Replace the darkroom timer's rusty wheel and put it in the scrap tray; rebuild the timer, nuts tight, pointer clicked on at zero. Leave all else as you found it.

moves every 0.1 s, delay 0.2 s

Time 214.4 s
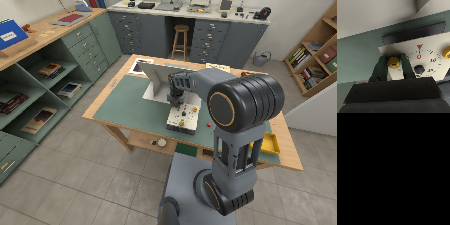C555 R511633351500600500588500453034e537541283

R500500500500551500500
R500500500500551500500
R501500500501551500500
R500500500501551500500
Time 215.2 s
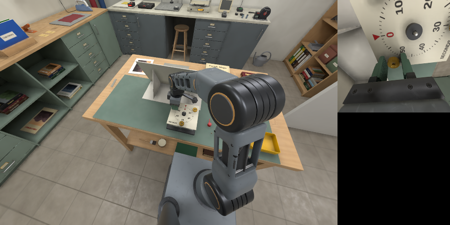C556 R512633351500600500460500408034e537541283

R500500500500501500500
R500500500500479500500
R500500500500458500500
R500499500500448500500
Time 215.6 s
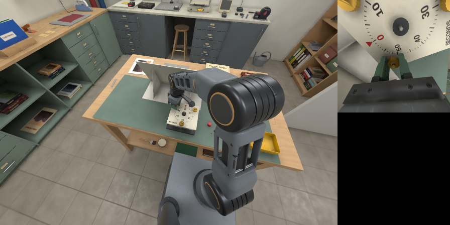C555 R512633351500600500450500413025e537541283

R500499500500447500500
R500499500500447500500
R500500500500448500500
R500500500500447500500
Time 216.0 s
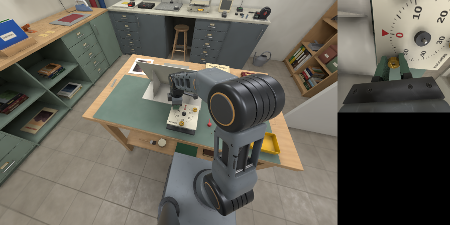C556 R512633351500600500523500403025e537541283

R500499500500447500500
R500499500499447499500
R500499500500447499500
R500500500500447500500
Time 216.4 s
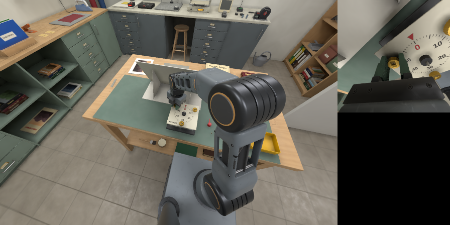C556 R512633351500600500585500447025e537541283

R500500500500447500500
R500500500499447500500
R500500500500447500500
R500500500500447500500
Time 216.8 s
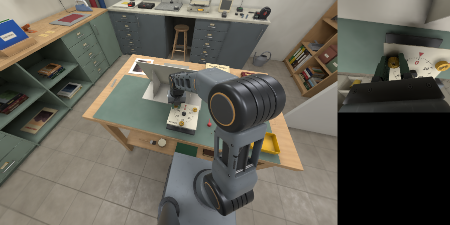C556 R512633351500600500598500522025e537541283

R499500500500447500500
R499500500500447499500
R499500500500447499500
R499500500500446500500
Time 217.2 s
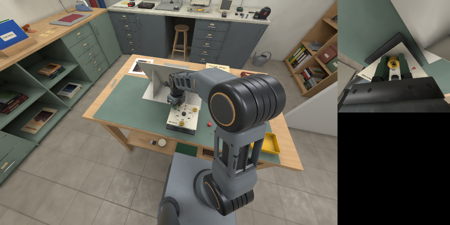C556 R512633351500600500554500584025e537541283

R499500500500446500500
R499500500500447500500
R499500500500451500500
R499500500500469500500
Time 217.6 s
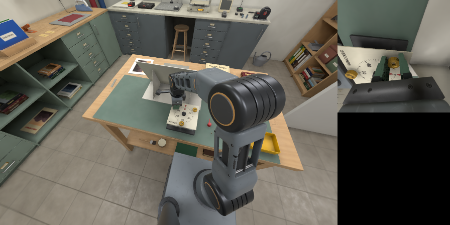C556 R512633351500600500478500598025e537541283

R499500500500488500500
hold
hold
R499500500500500500510
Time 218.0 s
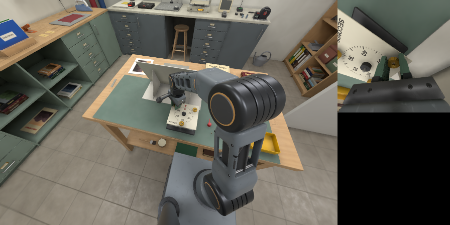C556 R512633351500600500444500583025e537541283

R499500500500500500509
hold
hold
hold
hold
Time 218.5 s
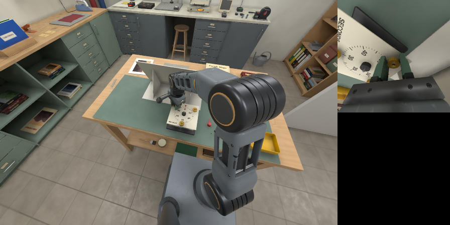C556 R511633351500600500443499582034e537541283

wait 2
R501500500500521500500
R501500500500542500500
R500500500500551500500
R500500500500551500500
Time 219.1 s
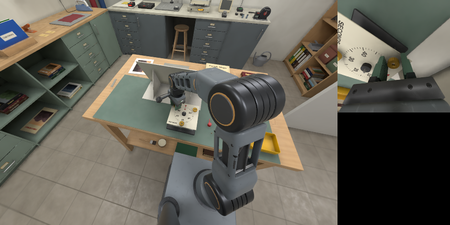C556 R512633351500600500461500592034e537541283

R500500500500552500500
R500499500500552500500
R500499500500551500500
R500500499500551500500
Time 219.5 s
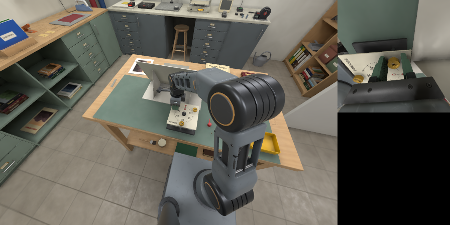C556 R512633351500600500535500594034e537541283

R500500499500552501500
R500500500500551501500
R501500500500551500500
R500500500500552500500
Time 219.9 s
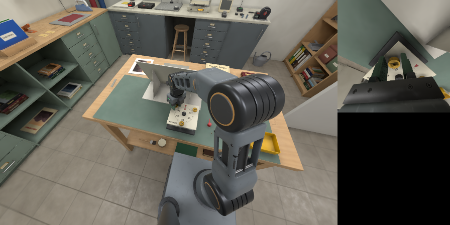C556 R512633351500600500590500544034e537541283

R500500500500552500500
R500500500500551500500
R500500500500551500500
R500500500501551500500
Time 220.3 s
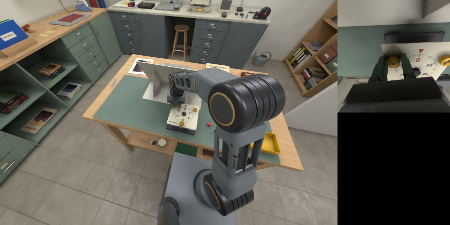C555 R512633351500600500595500470034e537541283

R500500500501551500500
R500500500500552500500
R500500500500551500500
R500500500500551500500
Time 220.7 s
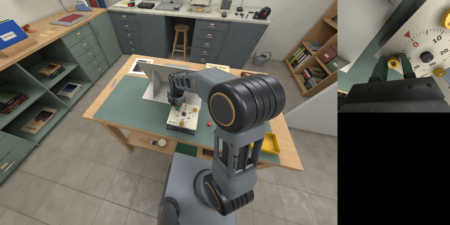C555 R512633351500600500549500413034e537541283

R500500500500551500500
R501500500500550500487
R501500500500538500500
R500499500501524500500
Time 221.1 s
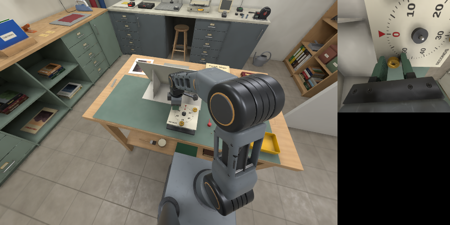C556 R512633351500600500475500403034e537541283

R500499500501512500500
R500499500500500500500
R500499500500479500500
R500499500500459500500
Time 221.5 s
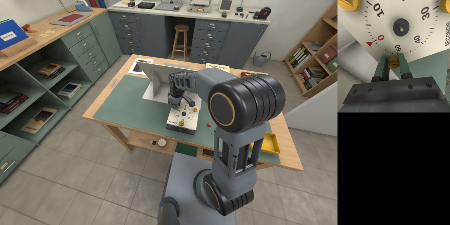C556 R512633351500600500447500416025e537541283

R500499500500449500500
R500499500500447500500
R500499500500447500500
R500499500499446500500
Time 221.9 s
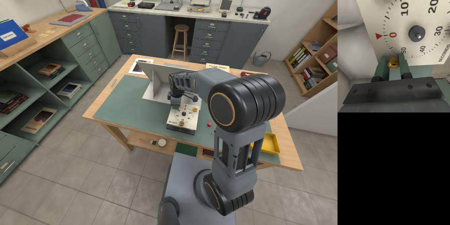C556 R512633351500600500503500400025e537541283

R500499500499447500500
R500499500500447500500
R500500500500447500500
R500500500500447500500
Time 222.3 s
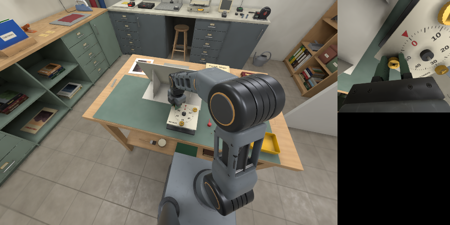C556 R512633351500600500573500431025e537541283

R500500500500447500500
R500500500500447500500
R500500500500447500500
R500500500500447499500
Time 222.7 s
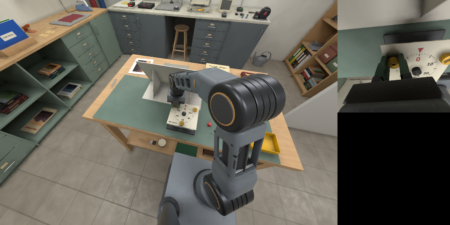C556 R512633351500600500600500503024e537541283

R500500500500447499500
R500500500500447500500
R500500500500447500500
R500500500500447499500
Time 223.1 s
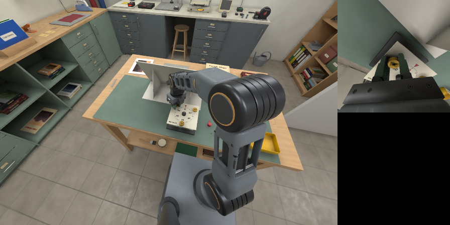C555 R512633351500600500569500572024e537541283

R500500500500447500500
R500500500500447500500
R500500500500447500500
R500500500500450500500
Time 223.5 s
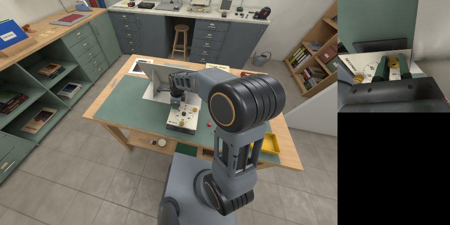C555 R512633351500600500498500600024e537541283

R500500500500469499500
R500500500500488499500
R500500500500498500500
hold
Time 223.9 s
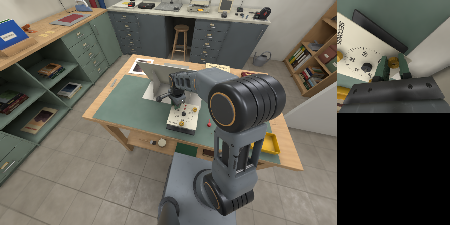C556 R512633351500600500444500583024e537541283

hold
R500500500500500500510
hold
hold
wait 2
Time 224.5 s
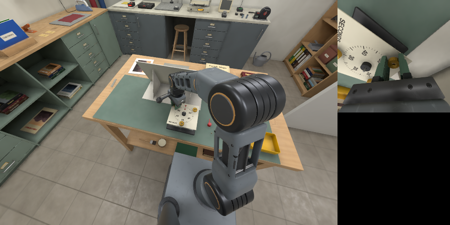C556 R512633351500600500444500583028e537541283

hold
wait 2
R500500500500523500500
R500500500500546500500
R500500500500556500500
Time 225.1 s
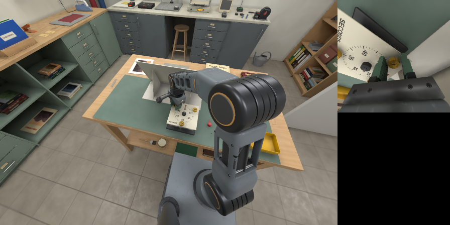C556 R512633351500600500454500589034e537541283

R500500500500556500500
R500500500500557500500
R500499500500557500500
R501499500500556500500
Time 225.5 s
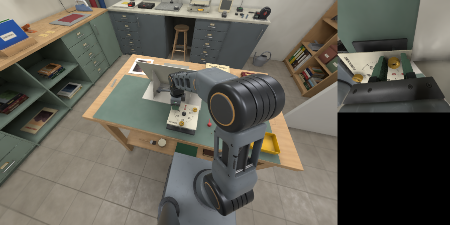C556 R512633351500600500535500594034e537541283

R501500500501556500500
R500500500501556500500
R500500500500556500500
R500500500500556501500
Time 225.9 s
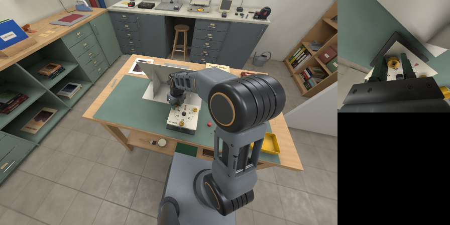C556 R512633351500600500593500537034e537541283

R500500500500557501500
R500500500500557500500
R500500500500556500500
R500500500500556500500
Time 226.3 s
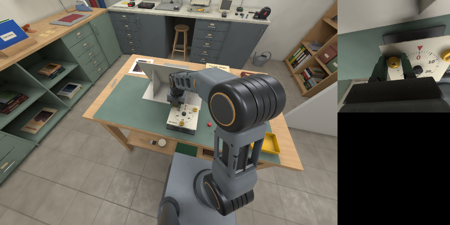C555 R512633351500600500590500456034e537541283

R500499500501556500500
R500500500501556500500
R500500500500556500500
R500500500500557500500
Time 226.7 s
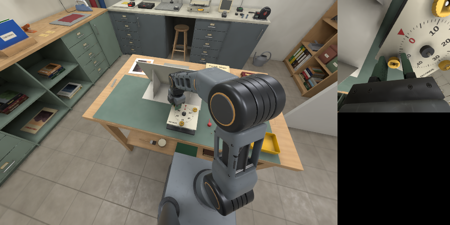C556 R512633351500600500529500404034e537541283

R500500500500554500486
R500500499500541500500
R500500500500526500500
R500500500500513500500
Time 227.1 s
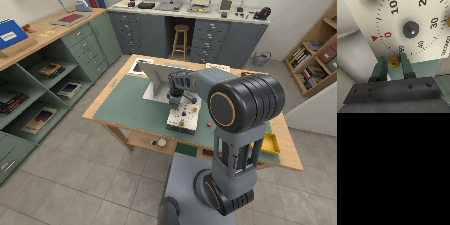C555 R512633351500600500456500410033e537541283

R500500500500501500500
R500500500500479500500
R500500500500458500500
R500500500500448500500
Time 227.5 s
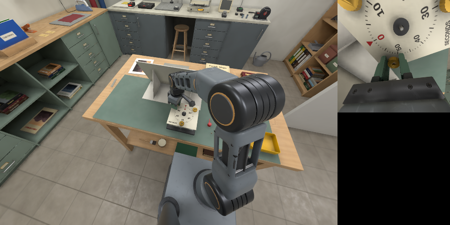C555 R512633351500600500457500410026e537541283

R500500500500447500500
R500500500500447500500
R500500500500447500500
R500500500500447500500
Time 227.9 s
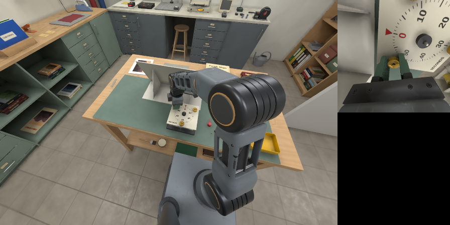C556 R512633351500600500532500405026e537541283

R500500500499447500500
R500500500499447500500
R500500500500447500500
R500500500500447500500
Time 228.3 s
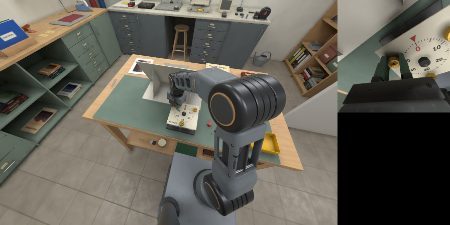C555 R512633351500600500590500456026e537541283

R500500500500447499500
R500500500500447499500
R500500500500447500500
R500500500500447500500
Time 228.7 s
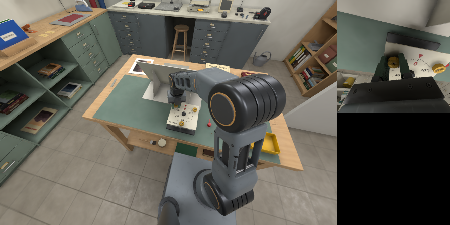C556 R512633351500600500595500532026e537541283

R500500500500447499500
R500500500500447499500
R500500500500447500500
R500500500500447500500
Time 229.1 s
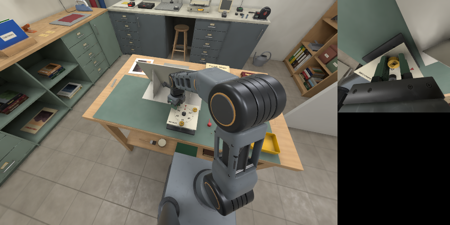C556 R512633351500600500545500589026e537541283

R500500500500447500500
R500500500500447500500
R500500500500450499510
R500500500500468499508
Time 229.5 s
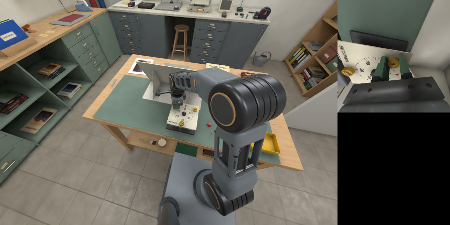C556 R512633351500600500478500598026e537541283

R500500500500488500500
hold
hold
hold
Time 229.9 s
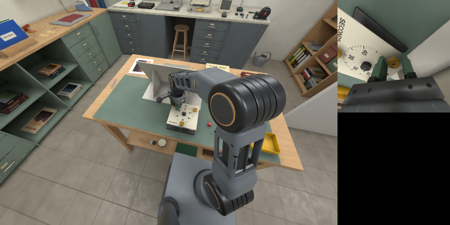C556 R512633351500600500443500582034e537541283

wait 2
R500500500500521500500
R500500500500542500500
R500500500500550500500
R500500500500551500500
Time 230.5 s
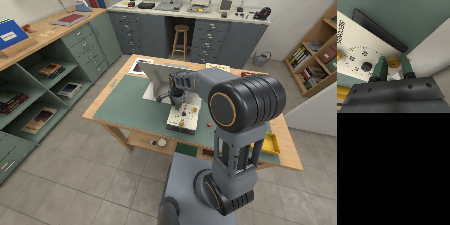C556 R512633351500600500462500592034e537541283

R500500500500551500500
R500500500500552500500
R500500500500551500500
R500500500500551500500
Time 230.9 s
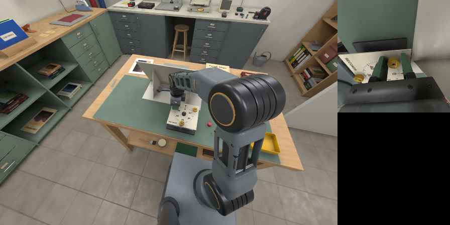C556 R512633351500600500526500597034e537541283

R500500500500552500500
R500500500500552500500
R500500500501551500500
R500499500501551500500
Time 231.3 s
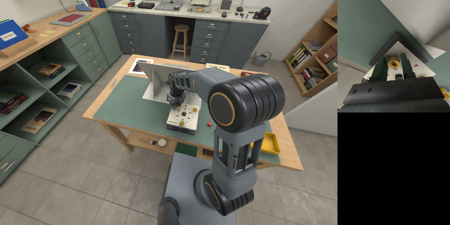C556 R512633351500600499590500543034e537541283

R500499499500551500500
R501500500500551501500
R501500500500552500500
R500500500500551500500
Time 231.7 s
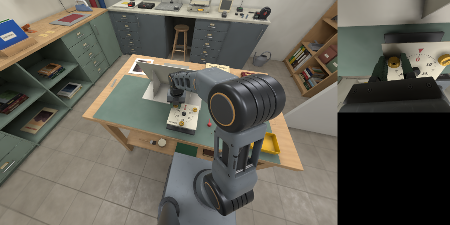C556 R512633351500600500595500470034e537541283

R499500500501551500500
R500500500501551500500
R500500500500551500500
R500500500500551500500
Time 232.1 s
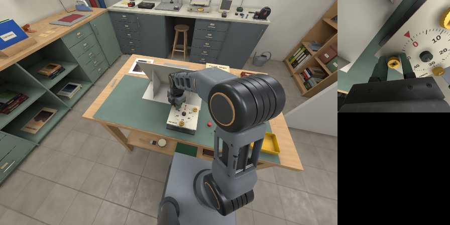C556 R512633351500600500548500412034e537541283

R500500500500552500500
R500500500500549500487
R500500500501538500500
R500500500501525500500
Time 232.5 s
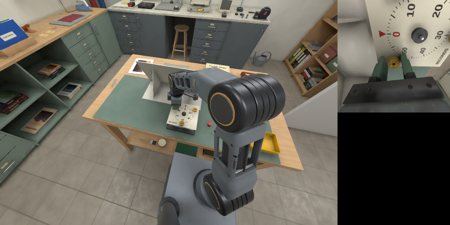C555 R512633351500600500475500403034e537541283

R500499500500512500500
R500500500500500500500
R500498500500478500500
R500497500500458500500
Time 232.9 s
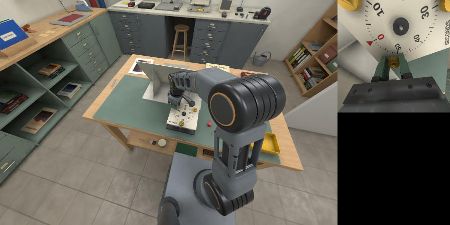C556 R512633351500600500446500416025e537541283

R500497500500449500500
R500497500500447500500
R500497500499447500500
R500497500500447500500
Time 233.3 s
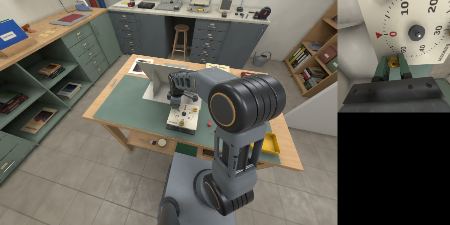C556 R512633351500600500503500400025e537541282

R500497500500447500500
R500497500500447500500
R500498500499447500500
R500498500500447500500
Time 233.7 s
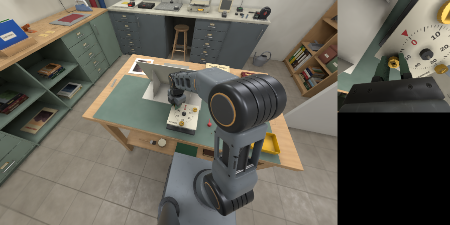C556 R512633351500600500573500432025e537540282

R500498500500447500500
R500498500500447500500
R500498500500447500500
R500498500500447500500
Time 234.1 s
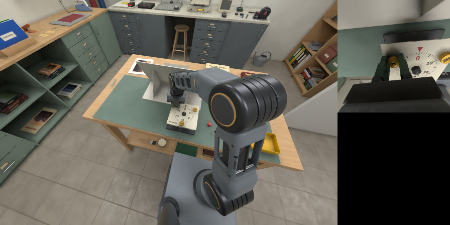C556 R512632351500600500600500503024e537540282

R500498500500447500500
R500498500500447499500
R500498500500447499500
R500498500500447500500
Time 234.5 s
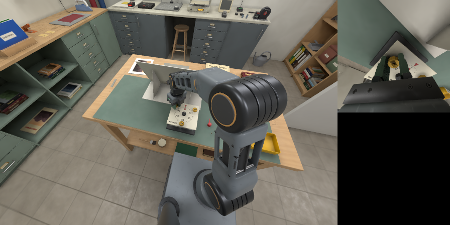C556 R512632351500600500569500572024e537540282

R499498500500447500500
R499498500500447500500
R499498500500446500500
R499498500500450500500
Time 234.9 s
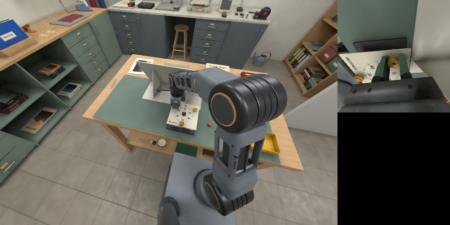C556 R512632351500600500498500600024e537540282

R500499500500469500500
R500500500500489500500
hold
hold
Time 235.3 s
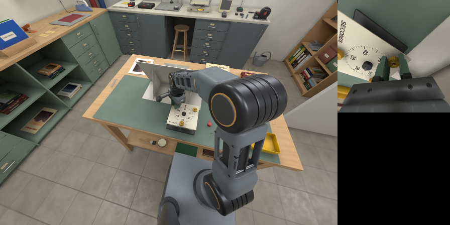C556 R512632351500600500444500583024e537540282

R500492500
R499485500499502500500
R493488502500509500500
R486496505500518500500
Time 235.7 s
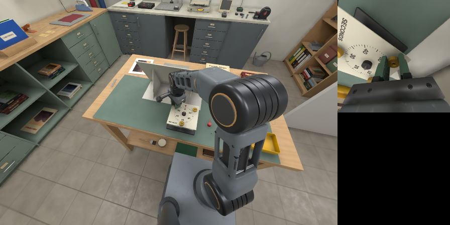C556 R512630351500600500444500583024e538540281

R480505507500531500500
R477510508500541500500
R478513508500545500500
R479513507500547500500
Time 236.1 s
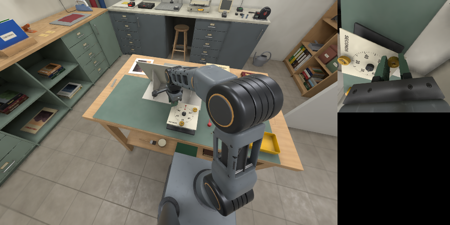C556 R505629353500600500475500597024e534542285

R481513506501547500500
R482512506501547500500
R482512506500547501500
R482513506500547501500
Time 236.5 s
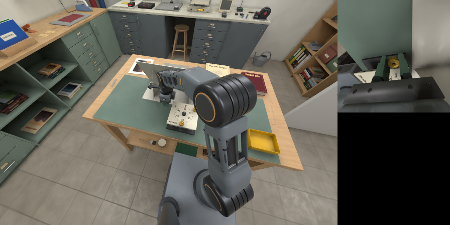C556 R496635356501600500542500591024e529547290

R482514506501547500500
R482515506501547500500
R480516507500547501500
R480517507500545501500
